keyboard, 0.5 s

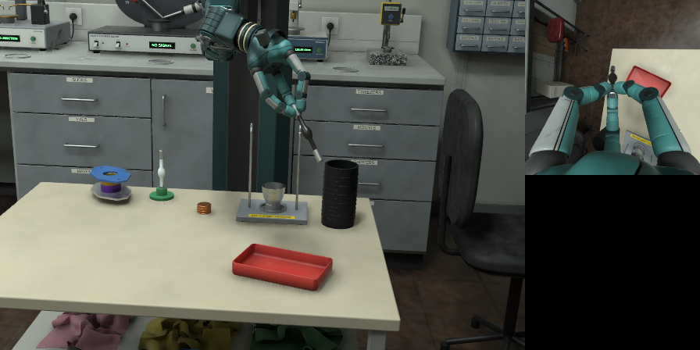R 70 266 1281, 45 77 -45, -71 61 35, 5, tips 0 -11 151, 9 5 152, -10 6 152. Base. Camera 602, 1 30 95, 100 -3 0

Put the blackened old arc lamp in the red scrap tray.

> f41 z19
